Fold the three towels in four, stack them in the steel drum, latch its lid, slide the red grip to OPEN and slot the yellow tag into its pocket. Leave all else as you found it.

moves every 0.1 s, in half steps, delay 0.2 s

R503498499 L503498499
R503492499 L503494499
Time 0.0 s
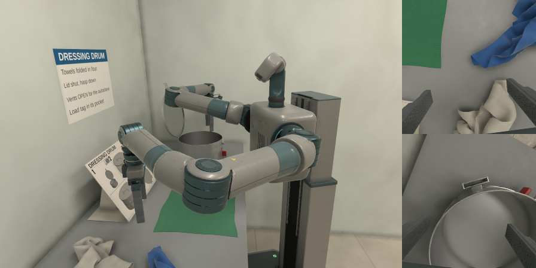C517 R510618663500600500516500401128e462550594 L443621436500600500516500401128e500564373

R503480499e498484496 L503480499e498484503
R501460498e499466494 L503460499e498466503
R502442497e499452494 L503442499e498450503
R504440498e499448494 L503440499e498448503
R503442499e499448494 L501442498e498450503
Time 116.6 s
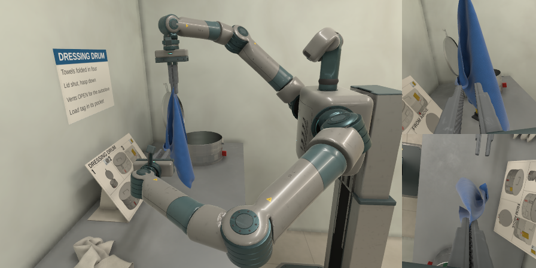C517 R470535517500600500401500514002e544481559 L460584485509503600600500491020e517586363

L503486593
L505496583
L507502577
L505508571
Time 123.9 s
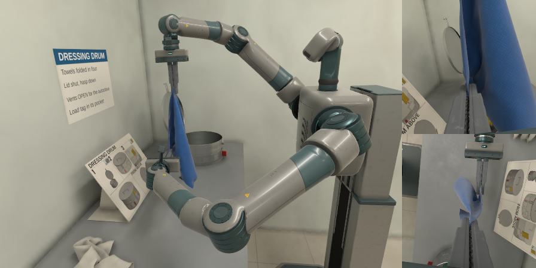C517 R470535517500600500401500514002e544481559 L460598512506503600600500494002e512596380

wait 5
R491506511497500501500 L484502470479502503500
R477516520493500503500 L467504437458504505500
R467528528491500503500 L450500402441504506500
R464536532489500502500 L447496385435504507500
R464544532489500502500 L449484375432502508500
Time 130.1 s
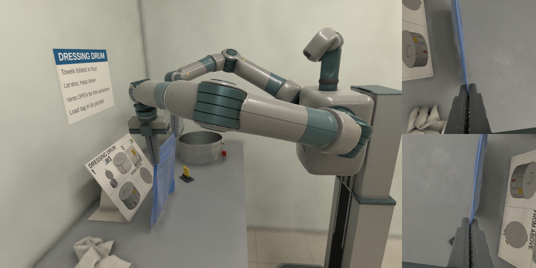C517 R469591531496598480401499515002e540506593 L458591460502598520599501486002e509523379

R593582487e507538541 L593582487e516528455
R588582487 L590582488e513530458
R584584489e498546532 L587582488e511532466
R584584489e496550531 L584582489e508534470
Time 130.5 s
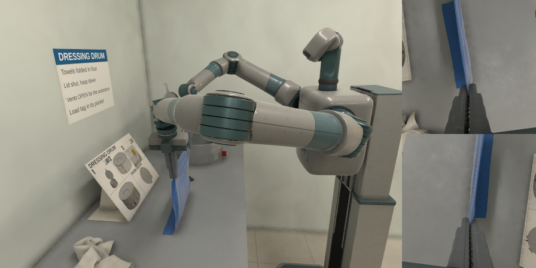C517 R482604529496598479401499515002e542508599 L472604458502598520599500486002e512526372

R584584489e494554527 L583584488e506534473
R584582489e494562530 L583584488
R584582489e492560523 L583582488
R580578488e489562519 L580578488
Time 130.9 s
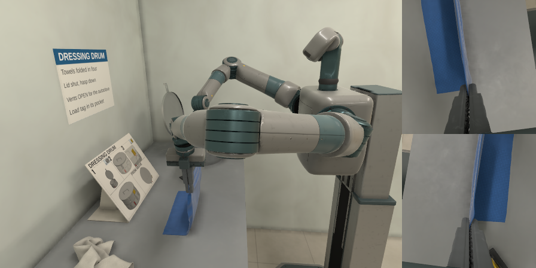C517 R498620527496598479401500515002e542518605 L487620456503598520599500486002e514532365

R557554490e491548513 L558554493
R532528495e494532508 L532528495
Re496514499
hold
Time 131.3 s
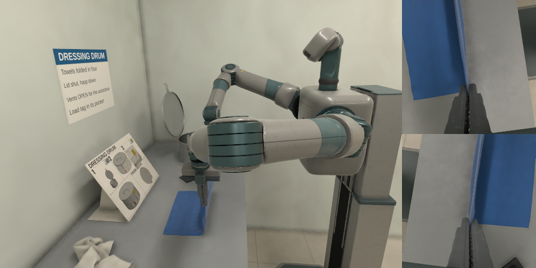C517 R508631525497598479401500515002e541526608 L497631454503598520599500486002e514537362

hold
hold
hold
hold
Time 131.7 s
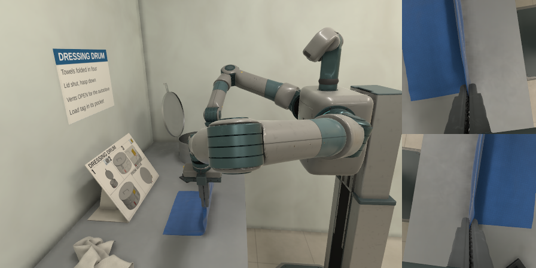C517 R508631525497598479401500515002e541526608 L498631454503598520599500486002e514537362

R500498500 L501498498
hold
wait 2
R464506503500500493500 L467504502499500494500
R426514506499500487500 L432514505499500487500
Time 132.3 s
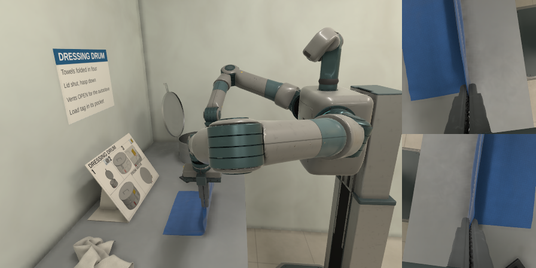C517 R508631525497598479401500515002e541526608 L498631454503598520599500486002e515537362

R399530507499498480500 L405530506499500480500
R396546508498500477500 L402548507500500478500
R407562505498500477500 L415560505500500478500
R423570504499500480500 L428568503500500478500
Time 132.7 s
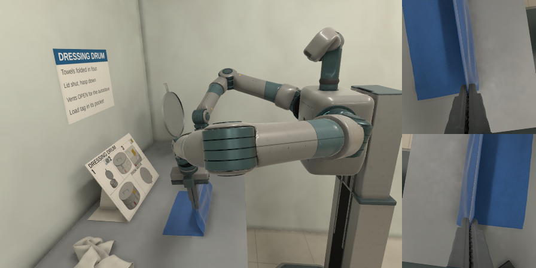C517 R496634526505598479401508514002e537530605 L487634455511597520599492486002e511540366

R439574505499500480500 L443574503499500480500e463564567
R449578504499500480500 L453578502499500480500
R455580503499500480500 L457580503498500482500
R460576502499500483500 L462576503498500482500
